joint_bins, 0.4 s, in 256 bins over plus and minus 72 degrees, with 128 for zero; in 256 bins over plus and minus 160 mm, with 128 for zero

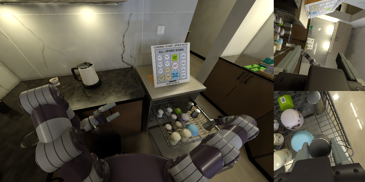R joints 62 74 1 51 -147 -50 95, 419 -660 725, 43 8 -90, 5 -100 -6, 56. L joints 36 23 24 133 -93 -94 94, 371 136 983, 54 -84 6, 3 9 100, 94. Torso joints 588. Base. Head 0 43. Camera 25 -2 1470, 73 0 -68, 0 -100 0

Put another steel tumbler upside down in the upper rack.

131 150 124 109 126 132 134 124 128 128 128 128 128 128 128 255 128 128 128 128 128 128
